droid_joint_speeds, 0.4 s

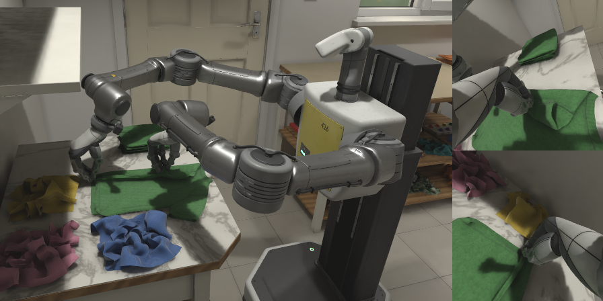R joints 95 43 -82 61 -96 68 -139, 776 -112 827, -15 0 -99, 99 -1 -15, 0, tips 19 52 131, 19 61 136, 6 55 133, -11 53 131. L joints 94 40 -74 95 -94 56 -156, 567 -91 841, 0 0 -100, -57 82 0, 0, tips 19 -50 131, 21 -61 136, 6 -58 134, -11 -55 132. Torso joints 475. Base. Camera 742 901 1457, -30 -82 -49, -95 31 5

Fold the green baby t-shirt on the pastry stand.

[0.00, 0.00, 0.00, 0.00, 0.00, 0.00, 0.00, 1.00, 0.000, 0.000, 0.000, 0.000, 0.000, 0.000, 0.000, 0.000, 0.000, 0.000, 0.000, 0.000, 0.02, -0.06, 0.08, -0.23, 0.22, 0.06, -0.39, 1.00, 0.000, 0.000, 0.000, 0.000, 0.000, 0.000, 0.000, 0.000, 0.000, 0.000, 0.000, 0.000, 0.000, 0.000, 0.000, 0.000]
